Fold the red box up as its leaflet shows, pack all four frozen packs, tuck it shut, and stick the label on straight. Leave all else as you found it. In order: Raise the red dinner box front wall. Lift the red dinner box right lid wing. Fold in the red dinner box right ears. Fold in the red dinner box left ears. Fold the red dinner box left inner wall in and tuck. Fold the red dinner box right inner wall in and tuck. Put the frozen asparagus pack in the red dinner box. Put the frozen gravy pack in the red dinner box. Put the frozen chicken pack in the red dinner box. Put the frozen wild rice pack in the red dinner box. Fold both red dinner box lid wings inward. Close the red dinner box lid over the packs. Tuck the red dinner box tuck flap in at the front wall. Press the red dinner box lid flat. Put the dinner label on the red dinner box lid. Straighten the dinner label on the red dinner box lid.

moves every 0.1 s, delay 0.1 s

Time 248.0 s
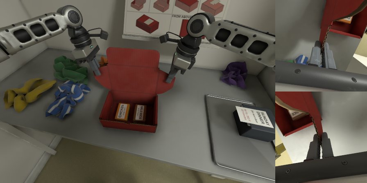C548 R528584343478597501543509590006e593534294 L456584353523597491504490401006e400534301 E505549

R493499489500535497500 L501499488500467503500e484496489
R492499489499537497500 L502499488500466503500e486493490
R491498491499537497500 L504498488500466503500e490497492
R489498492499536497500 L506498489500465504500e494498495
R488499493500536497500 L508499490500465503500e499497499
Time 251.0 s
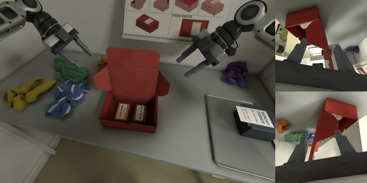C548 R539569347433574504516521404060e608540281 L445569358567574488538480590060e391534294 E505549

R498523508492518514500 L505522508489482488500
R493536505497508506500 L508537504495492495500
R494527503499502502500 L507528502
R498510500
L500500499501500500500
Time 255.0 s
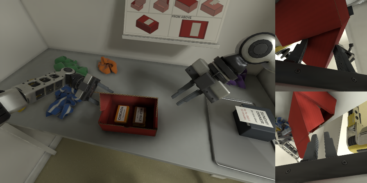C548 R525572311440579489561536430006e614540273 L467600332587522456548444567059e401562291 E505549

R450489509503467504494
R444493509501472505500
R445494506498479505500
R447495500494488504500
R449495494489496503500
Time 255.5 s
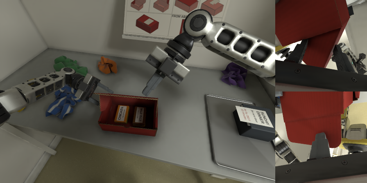C548 R497568313445573460583542463000e586543297 L467600332587522456548444568058e401562291 E505549

R450496488487500502500
R454497485488501501500
R471499490493501501500e480501506
R490500497497501501500
hold
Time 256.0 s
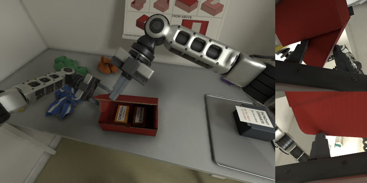C548 R479566307444565449582537456000e572545302 L467600332587522456549445568057e401562291 E505549

hold
R491498497497500500500
R483498493495499501500
R486508492
R494520493500500500500
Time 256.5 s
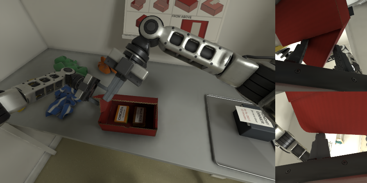C548 R474567304443562446582536455000e568547302 L467600332587522456548445568057e401562291 E505549

R499524493507500499500
R499528495515500497500
R500530498520500495500
R500530500524499494500
R501531506526498491500
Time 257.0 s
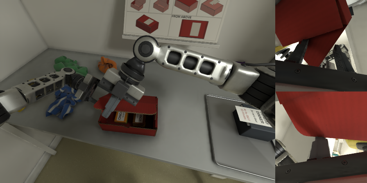C548 R473580299448577464585542468000e571547302 L466600332587523456548445568057e401562292 E505549

R502531512526498489500
R503529517524498488500e488482507
R503527519521499488500
R503525520518500492500
R502523520514500496500
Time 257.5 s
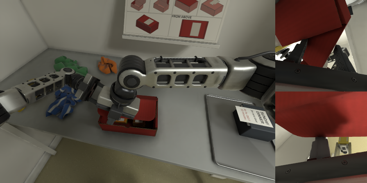C548 R474595304465594498593534487000e566541304 L467600332587522457548444568060e401563291 E505549

R502519515508500499500
R502516508
R503515505
R503516504
R503516503
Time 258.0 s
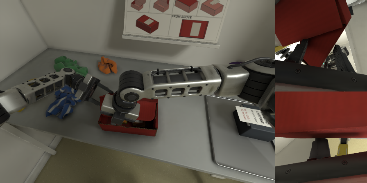C548 R475603307466594504593534490000e566545303 L467600332587522456548445568057e401562291 E505549

R502514503
R502511504
hold
hold
L501506499
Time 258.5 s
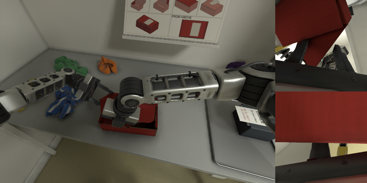C548 R475606307466594506594534490000e565546303 L467600332587523456548444568057e401563291 E505549

L499498499501499503500e490493497
L486489500498494505500
L474482501494487508500
R500505500 L472478502490478511500
L479478501486472514500
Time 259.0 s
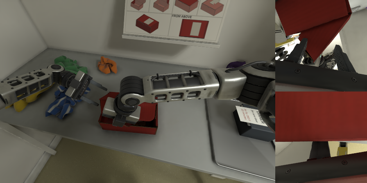C548 R476606307467594506594534490000e566546303 L457592331591533476536460584060e387554282 E505549

L487479501484472517500
R500505500 L497479503483476518500
L515481506481483518500
L530486507481490516500
L534503501488496510500
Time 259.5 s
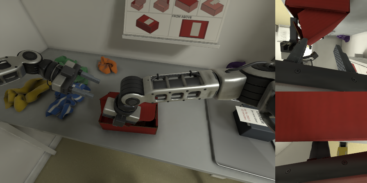C548 R476606307467594506594534490000e566546303 L462582333583555492513495599060e379542277 E505549

L528520493e509504513
L514526489499499500500e502505501
L507530486
L504532487
R500502499499500499514 L501529490
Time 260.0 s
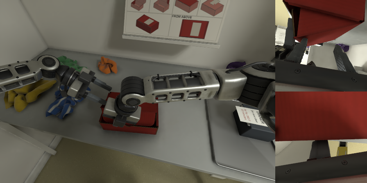C548 R476606307466594505593534490000e566546302 L469594328581558490512500599060e381545278 E505549

R503492490505499493506 L499525493
R511481481510496486510 L499523496
R528479485511493484500e497468507 L499521499
R546485493510490484516e515468503 L499519500
R560490498509488484500 L500512500
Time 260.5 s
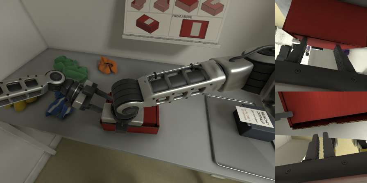C548 R488599301487597518599513503018e566534305 L469605326582557491512499599060e382549278 E505549

R565493499509487484504
R564495500509488484500
R561496502509489484500e530479490
R555496511509490484500e525478490
R550496522510490483504
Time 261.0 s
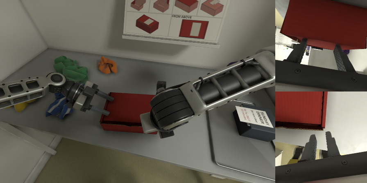C548 R521596303509593535596482524022e583523300 L469605327582556492511498599060e382550278 E505549

R550496531510490483500
R554496536510491484500
R563496536510491485500
R571496534510491485505e548495462
R581495527510491485500e554501447
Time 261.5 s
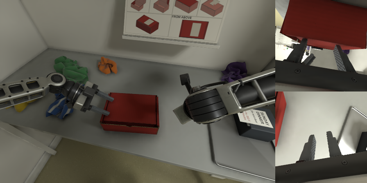C548 R553594321526579555580450533031e603517287 L469605327582556492511497599060e382550277 E505549

R587495518511491484500e556501434
R580496506510491486500e547505428
R570497496508492487500e537511425
R562497489508492487505e528525417
R553497482510491487500e517535407
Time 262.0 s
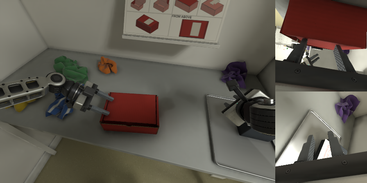C548 R595591323534560572558426534036e627523247 L469605326582556492511498599060e382550277 E505549

R539500475511491485500e505529419
R515506470512490482500
R498511468512489480500
R492517475513488480500
R490526486513487480500
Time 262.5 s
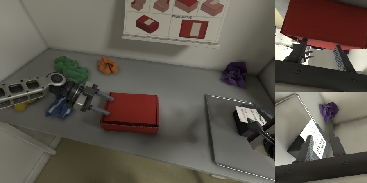C548 R603596308533530589523406524036e628530228 L469605327582556492511497599060e382550278 E505549

R487532492513487481500
R488523495510491488500
R494509498505496495500
hold
hold
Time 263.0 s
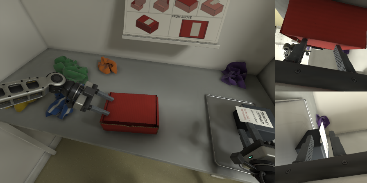C548 R599605305524511596502401511036e625539247 L469605327582556492511497599060e382550277 E505549

hold
hold
R500501501
R500501502
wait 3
E488500
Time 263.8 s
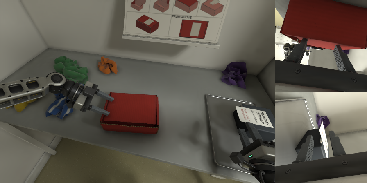C548 R599606305524511596502401511036e625539247 L469605327582556492511497599060e382550277 E505549

E462500
E433500
E414500
E416500
E439500
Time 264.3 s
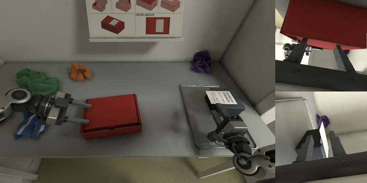C548 R571606334492511599499401511036e614539287 L441605312581556519479497598060e374550238 E487549

hold
hold
hold
hold
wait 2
R498501505e502502497
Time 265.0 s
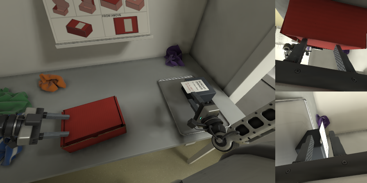C548 R559606342481511597498401511036e607539300 L432605305578556528468497595060e375550223 E480549

R497501511499500500494e502501497
R497502515e501501498
R496502518500500500494e500502499
R496503520e499504500
R496502519e499504500
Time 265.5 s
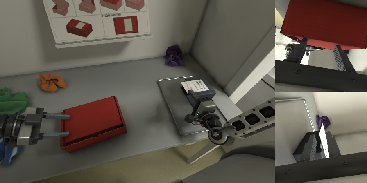C548 R557606349481512597498401511024e608540300 L432605305578556528468497595060e375550223 E480549

R498502511e500504498
Re501501498
hold
R499500501
R499500501500500500476
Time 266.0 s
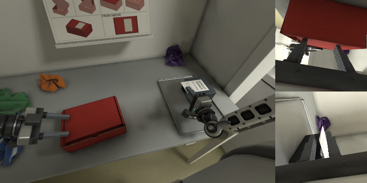C548 R557607353481512597498401512024e608541299 L432605305578556528468497595060e375550223 E480549

hold
Re501503497
hold
hold
hold
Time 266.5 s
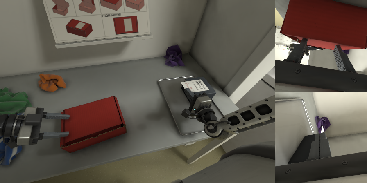C548 R556607353481511597498401511000e608541298 L432605305578556528468497595060e375550223 E480549

hold
R500498500e504499495
R500495500e505500492
R500493500e506496493
R499492500e505496494
R499487500
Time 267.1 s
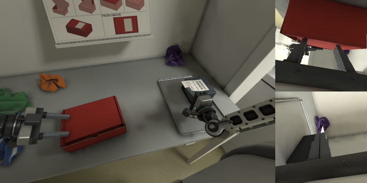C548 R557604353481512597498401511000e611540295 L432605305578556528468497595060e374550223 E480549

R499481500
R500478501
R500480501
R499488501
hold
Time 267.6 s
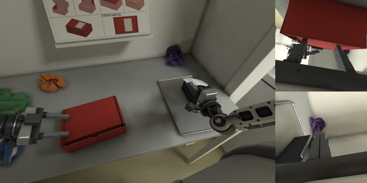C548 R557594353481512597498401511000e615534290 L432605305578556528468497595060e374550223 E480549

hold
hold
R494481499
R486463496500499500500
R479469494500494500500
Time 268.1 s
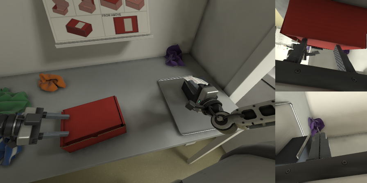C548 R555588352481511597498401511000e617531286 L432605305578556528468498595060e374550223 E480549

R473486494500487500500
R466495493500481500500
R459497491500477500500
R455499489500476499500
R451500487500475500500
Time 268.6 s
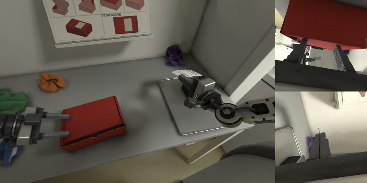C548 R537581348452512587494401510000e617530285 L432605305578556528468497595060e374550223 E480549

R449500486500475500500
R448500486500476500500
R448500485500476500500e487507524
R450500484500476499500
R453500483500476499500
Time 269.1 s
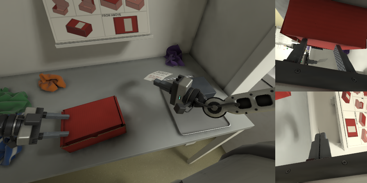C548 R506581338415512552490401505000e611535296 L432605305578556528468498595060e375550223 E480549

R456501482499476500500 L500504499497500501493
R459501481499477500500 L501489501496498503500
R460501479500477500500 L502474507496496506461
R462502475500477500500 L501472522494497514500
R464503472500477500500 L499483532491499521500
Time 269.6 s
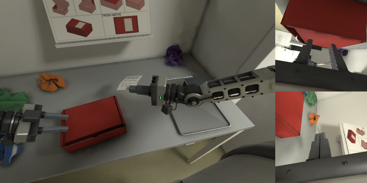C548 R483582326401512511488401501000e598537311 L433597309570566527464499593020e374545227 E480549

R465504471500477500500 L498492525494500515500
R465504470500477499500 L499498509498500506500
R465503467500477499500 L499500499
R469504469500479500500 L500500500
R482504482499487500500
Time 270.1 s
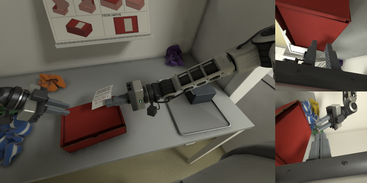C548 R466583311405512472488401496000e573532326 L432595315560577523465500594020e375542236 E480549

R495504494
R501512500500500501500
R501523500 L502500501500500500490
R500528500499500502500 L512501507
R500527500499500502500 L524500514500500500490
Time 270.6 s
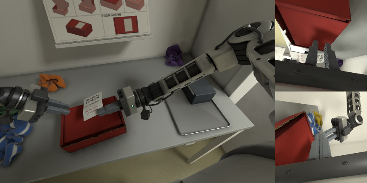C548 R463591308407511465490401496000e568538327 L433595316560577523465500593009e376543238 E480549

R500522500 L530500517e509500525
R500517501 L528500516
R500515501 L517500509
R500514500 L507502504
R500508500 L510513504
